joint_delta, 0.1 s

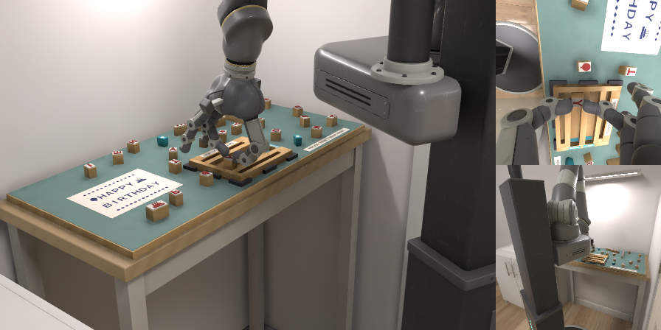R joints -42 37 -8 137 -51 -4 63, 387 213 917, 15 6 -99, 88 44 16, 14, tips 0 -21 158, 30 95 176, 0 17 160, -30 95 176. Torso joints 902. Base. Camera -675 661 1387, 84 -38 -39, -42 -91 -1

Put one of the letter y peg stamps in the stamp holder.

R595505598479458577480486t500505498i500500500m500492496r500500500 B500500500
